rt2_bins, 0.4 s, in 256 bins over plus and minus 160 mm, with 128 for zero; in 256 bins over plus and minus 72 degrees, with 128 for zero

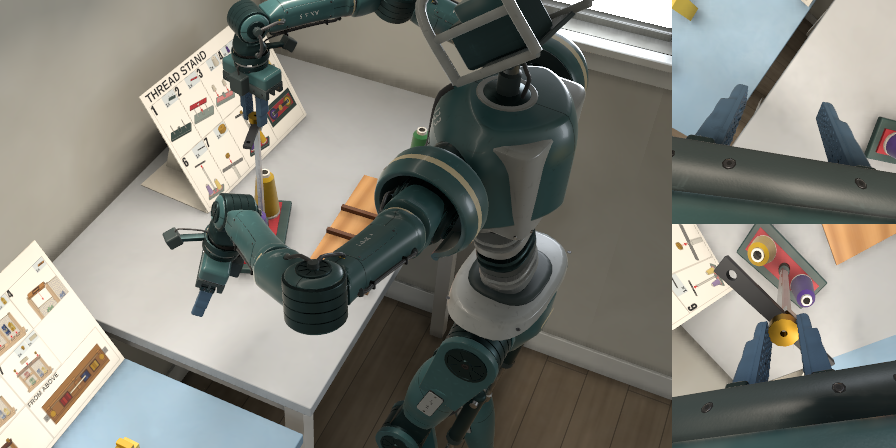R 489 96 331, 0 0 -100, -99 11 0, 25. L 368 426 203, 30 17 -94, 51 -86 0, 67. Base. Camera -412 1210 1404, 39 -61 -69, -84 -55 1

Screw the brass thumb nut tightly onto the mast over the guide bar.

0 128 128 128 128 128 133 171 128 128 128 128 128 128 99 128 128 128
